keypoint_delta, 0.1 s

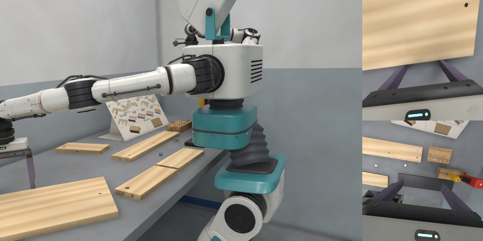R 54 134 1528, 0 100 0, 45 0 89, 128. L -546 405 865, 0 100 1, -92 0 -39, 110. Base. Camera 420, -1 21 98, 100 3 0

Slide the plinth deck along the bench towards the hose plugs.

R500500500 L503501466507500485498500505
